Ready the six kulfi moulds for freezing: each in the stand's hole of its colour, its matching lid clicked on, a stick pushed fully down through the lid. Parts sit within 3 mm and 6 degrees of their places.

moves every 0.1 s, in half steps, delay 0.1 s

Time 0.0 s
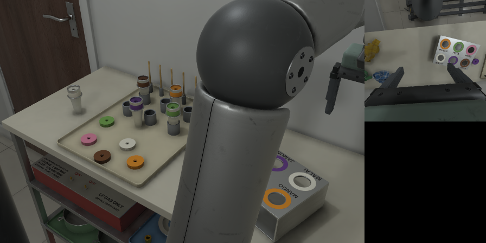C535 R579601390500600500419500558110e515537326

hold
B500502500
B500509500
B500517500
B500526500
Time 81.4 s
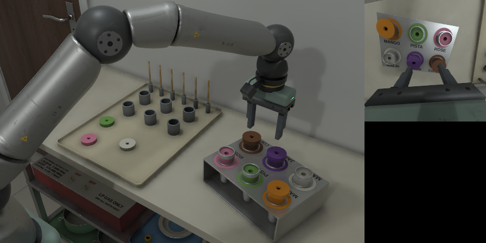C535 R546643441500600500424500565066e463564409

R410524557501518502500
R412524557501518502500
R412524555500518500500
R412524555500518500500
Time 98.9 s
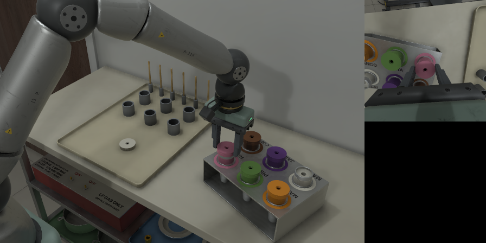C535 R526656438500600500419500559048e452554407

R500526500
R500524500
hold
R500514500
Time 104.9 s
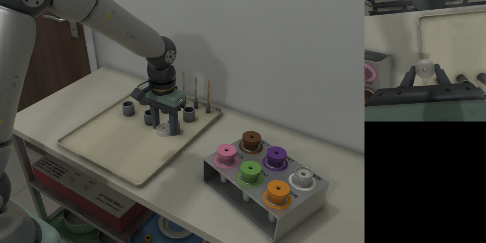C535 R488656461500600500418500558047e432545412

R590478451
R592478450
R592480450
R592484450
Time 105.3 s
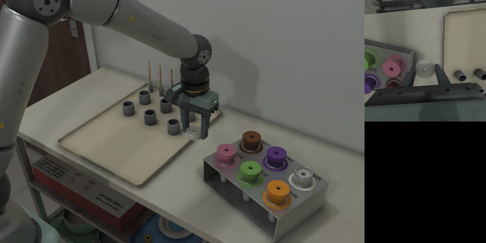C535 R509651450500600500418500558047e440548410

R591490449
R594494450
R594498450e554534499
R594498450
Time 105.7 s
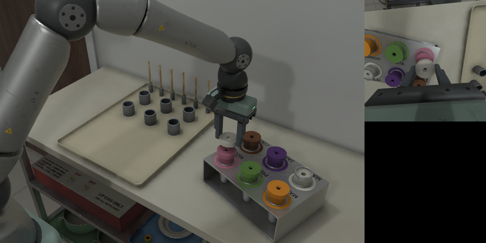C535 R530649439500600500418500558047e451553408

R592496450
R593496448
R591496449
R590498451
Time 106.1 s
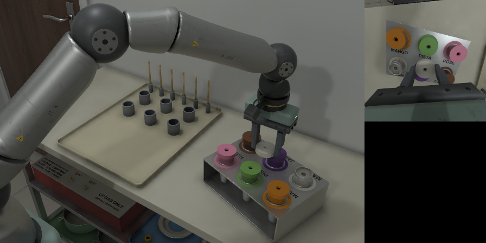C535 R550648428500600500418500558047e465563406

R581506456
R569512463
R545516476
R523516487
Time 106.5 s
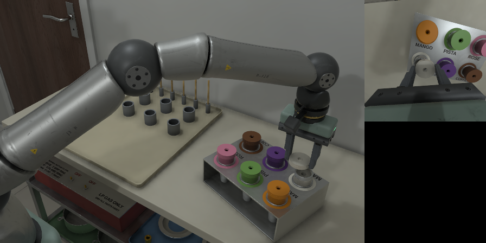C535 R567650418500600500419500558047e478578402

R509510495
hold
hold
R500500500500502500500
hold
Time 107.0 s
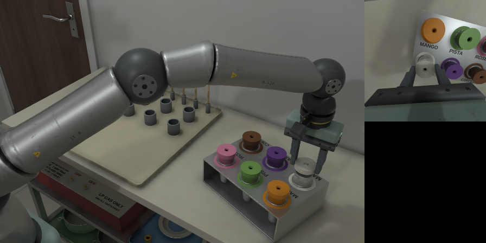C535 R569652417500600500418500558047e481581401

hold
R499508502
R501516502
R500522500
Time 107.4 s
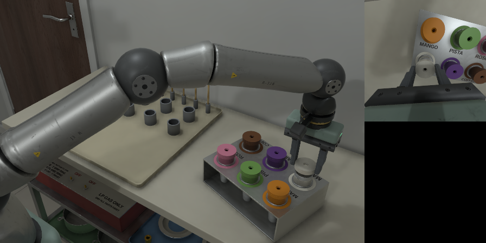C535 R569652418500600500419500559047e481582401

R500524500
R500526500
R500528500
R500522500
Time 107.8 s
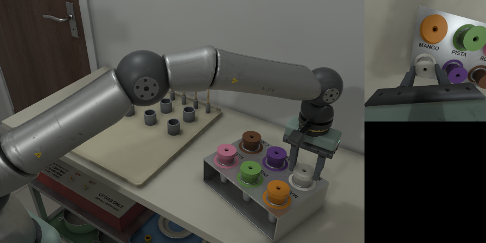C535 R569657418500600500419500559047e481583402

hold
R500514500
R500504500
hold
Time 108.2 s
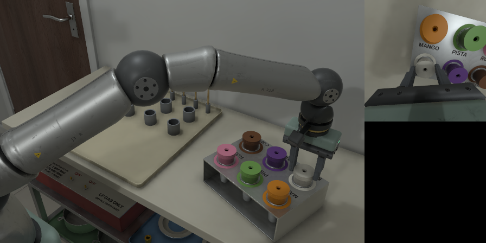C535 R569657418500600500419500559047e481583402

hold
R500502500500500500515
R500498500
R500484500
R498464501
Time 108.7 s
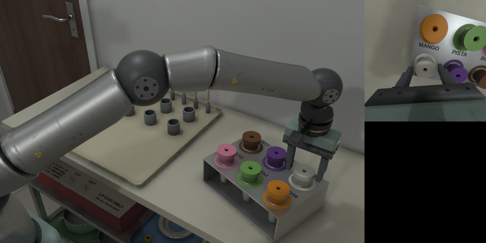C535 R569657418500600500419500559062e481583401

R496438507
R491424519
R479440550503500497500
R465470579507500496500
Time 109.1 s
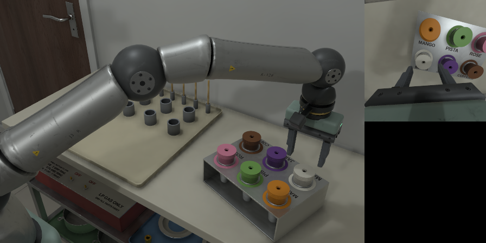C535 R568645420501600500419500559062e479579402

R456490594507500496500
R456500594507500496464
R457502596507500494500
R457502596507500494500
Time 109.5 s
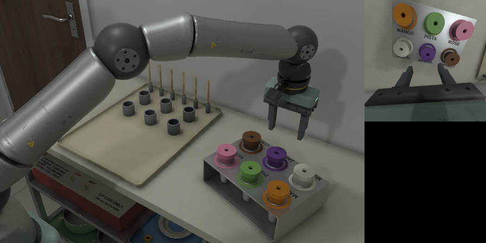C535 R559641439504600506419500559051e471571408

R457500596509498495500
R457502596509498495500
R457502596507500496500
R457502596507500494500
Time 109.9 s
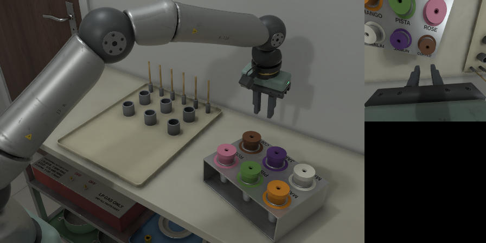C535 R550641460508599511419500558026e464567415

R456500594508500493500
R456500594509500495500
R457502596507500496500
R457502596507500496500
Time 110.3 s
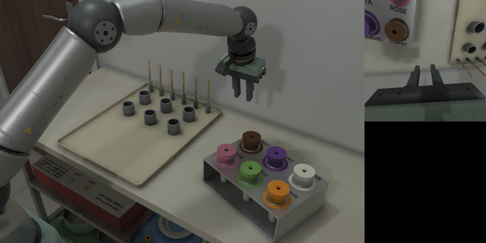C535 R540641482512598517419500558026e458566423

R456500594507500494500
R458500593507500494500
R457502596509500495500
R458504593509500495500
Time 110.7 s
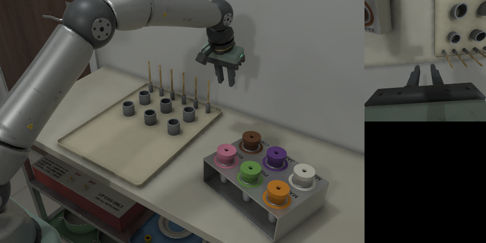C535 R530642503516596522419501558026e454568431

R463508581507500496500
R471516567505500496500
R481518543503500497500
R488518522
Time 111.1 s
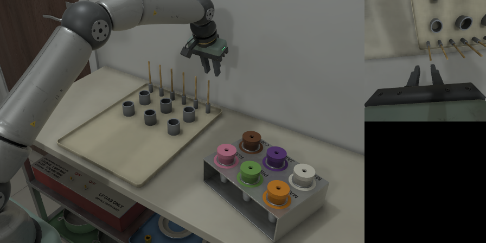C535 R522644521519594527419500559026e450573440

R496510507
hold
R500500500
hold
R500502500
R500510500
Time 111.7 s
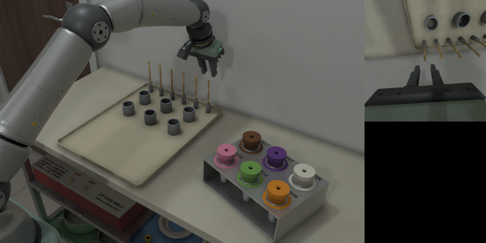C535 R520646524520594527419500558026e450574441

R500522500
R500540500
R500550500
R500542500
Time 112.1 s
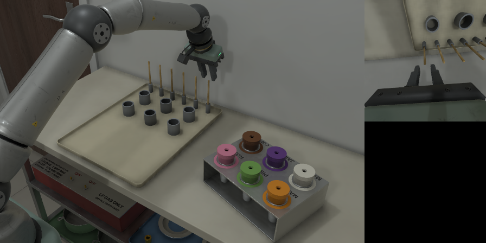C535 R520651524520594527419500558026e450575442

R499528498
R500512500
R500504500
hold
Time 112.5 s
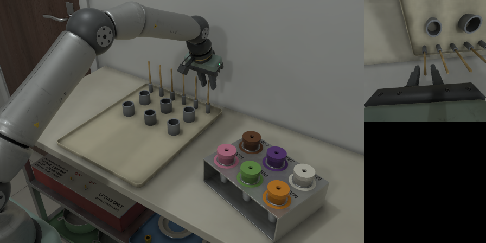C535 R520658524520594527419500558026e451577443

hold
R500500500500500500474
hold
hold
hold
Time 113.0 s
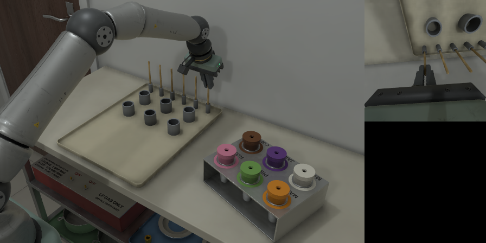C535 R520658524520594528419500558005e451577443

R500496500
R500484500
R500466500
R502436499
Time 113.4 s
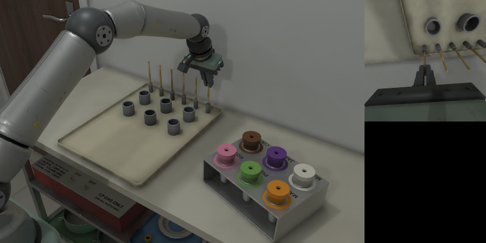C535 R520656524520594527419500558005e451577443

R502414493
R509418466
R518436439
R522458417
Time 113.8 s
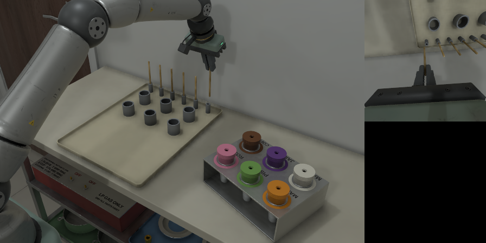C535 R522639519520594528419500558005e449571439

R523474406
R525482401
R527484399500500500500
R525482401
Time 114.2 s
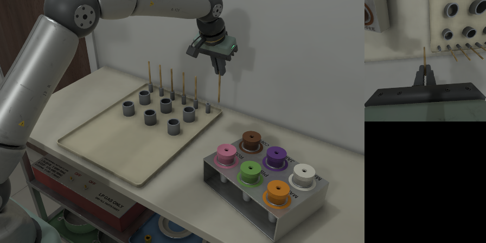C535 R527633498520594528419500558005e448560426

R525482401
R525482401
R525482401
R525484401
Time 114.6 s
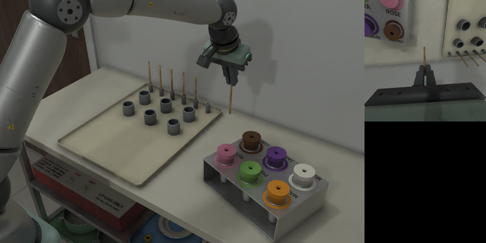C535 R533629476520594528419500558005e447553413

R527486400
R527488400
R525490401
R525492401
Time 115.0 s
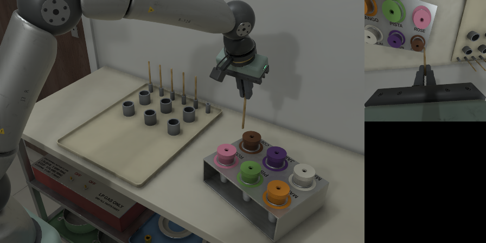C535 R539626453520594528419500558005e447549403

R527494399
R527494399
R527494400
R527494400
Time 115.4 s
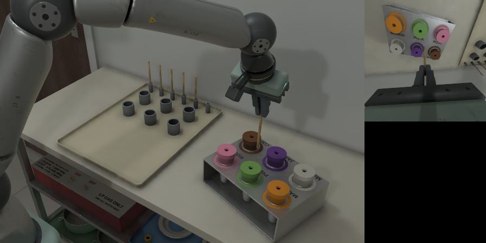C535 R545624431520594528419500558005e448547394

R525496401
R522502412
R519510428
R513516452
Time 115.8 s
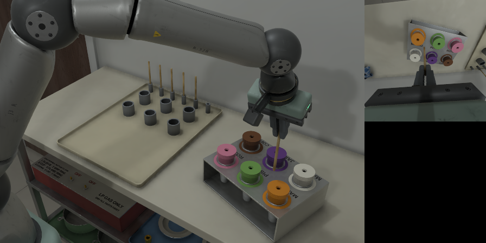C535 R550624410520594528419500558005e450548387

R507516475
R502510491
hold
hold
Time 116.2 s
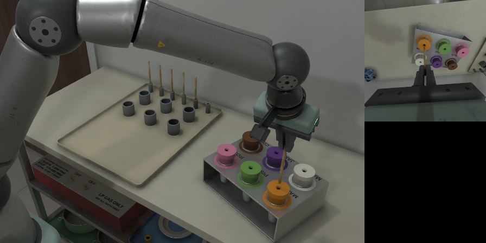C535 R552627405520594528419500558005e452549385

hold
R500512500e502504508
R500524500
R501538502
R500548500
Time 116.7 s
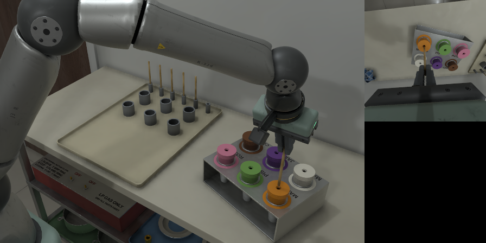C535 R552629405520594528419500558005e453550386

R500564500
R502570499
R502556499
R500536500
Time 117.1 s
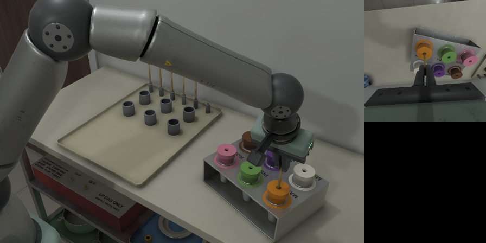C535 R552643405520594528419500558005e457552386

R498516501
hold
R500502500
hold
R500502500500500500521
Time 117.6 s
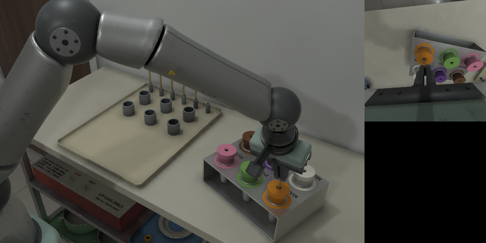C535 R552647405520594528419500558005e458554386

R500500500
R500496500
R500482500
R500466500
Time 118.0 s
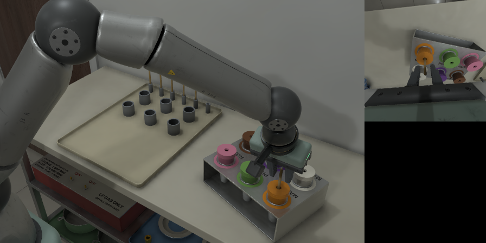C535 R552646405520594528419500558026e458553386

R501438502
R498418507
R489426532
R480448562
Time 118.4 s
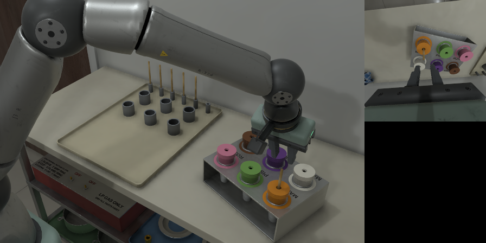C535 R551632407520594528419500558026e454551386

R473478585
R468500592
R468512597
R470514598
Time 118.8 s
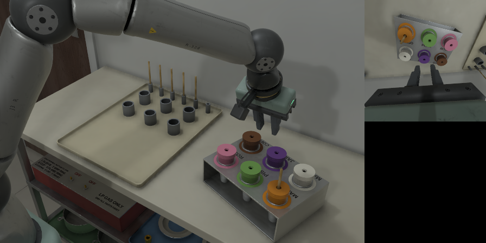C535 R545628426520594528419500558026e448548391

R470512598
R468514597
R468512597
R468512597
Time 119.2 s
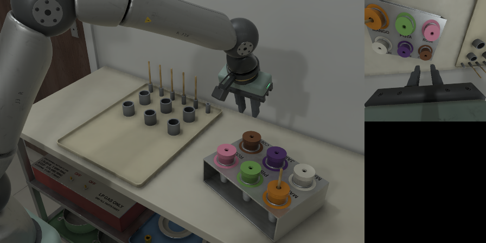C535 R538631447520594528419500558026e446548399

R468512597
R468514597
R470514596
R470512598
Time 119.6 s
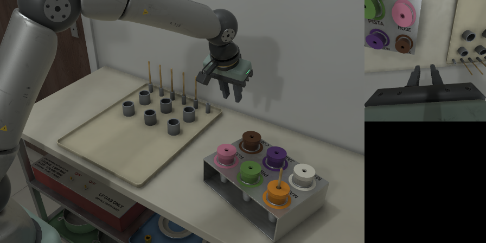C535 R531634469520594528419500558026e445550408

R468512597
R468512597
R470512596
R470512596
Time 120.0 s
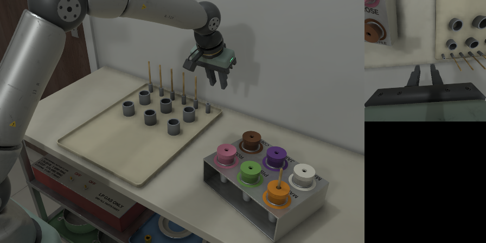C535 R523637491520594528419500558026e445554419

R468512597
R468514597
R470514596
R470514596
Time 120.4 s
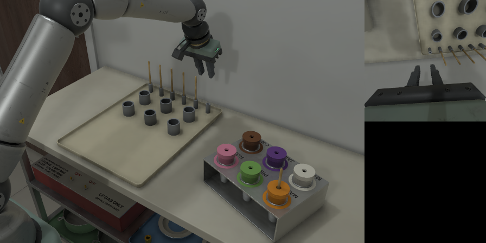C535 R516640513520594527419500558026e444561431

R472518583
R477524565
R487522541
R494518523
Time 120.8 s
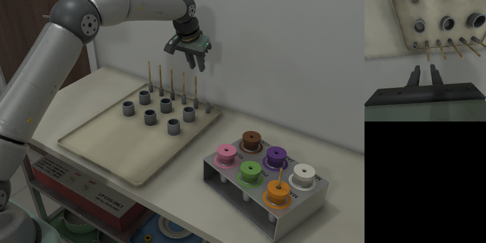C535 R510644529520594527419500558026e444571442

R498510509
hold
hold
hold
hold
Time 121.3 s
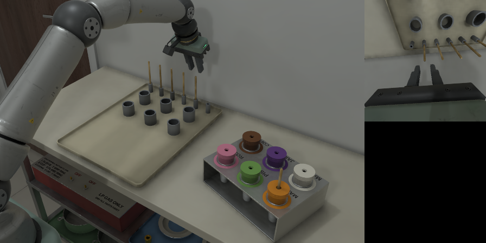C535 R510646531520594528419500558026e444574445

hold
R501500498
hold
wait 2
R500512500
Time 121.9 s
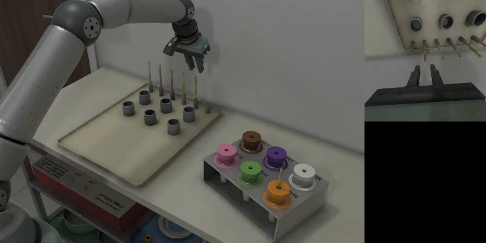C535 R510646531520594528419500558026e444573444

R500524500
R499540502
R498550501
R500544500
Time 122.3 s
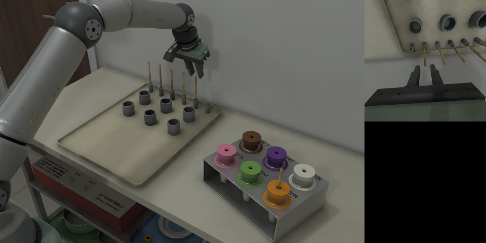C535 R510653531520594528419500558026e444575445

R500528500
R500512500
hold
hold
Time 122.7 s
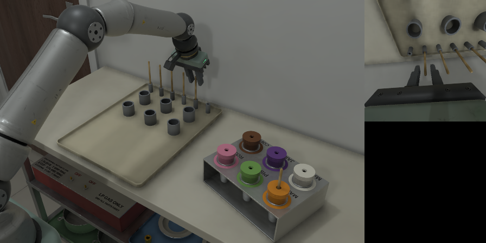C535 R510658531520594528419500558026e445577446

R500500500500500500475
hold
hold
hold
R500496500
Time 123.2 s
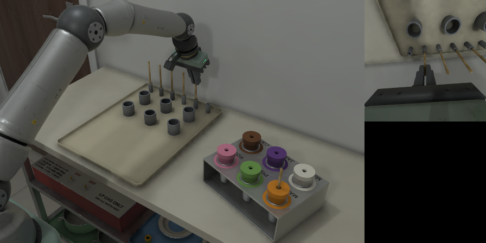C535 R510658531520594528419500558005e445577446

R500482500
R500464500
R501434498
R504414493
